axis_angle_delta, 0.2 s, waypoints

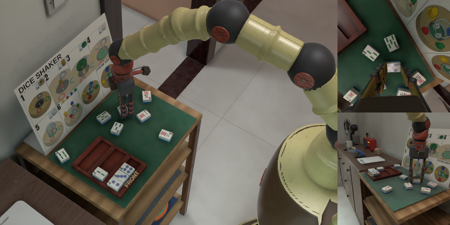R 735 -27 40, 0 0 -100, 75 -66 0, 41. Camera 197 887 1396, 23 -56 -79, -90 -42 4

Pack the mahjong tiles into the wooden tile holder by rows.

position: 0.0 0.2 1.4; rotation: -0.06 0.17 0.98 0.5; gripper: 3.5
